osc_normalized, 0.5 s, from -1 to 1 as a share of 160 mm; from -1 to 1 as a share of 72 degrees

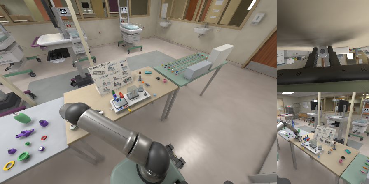R 559 159 16, -14 -86 -50, 99 -16 0, 26. Base. Camera 2 107 706, 61 -38 -69, -52 -85 0

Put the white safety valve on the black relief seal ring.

[-0.003, -0.018, 0.295, 0.071, 0.043, 0.015, 1.00, 0.000, 0.000, 0.000]
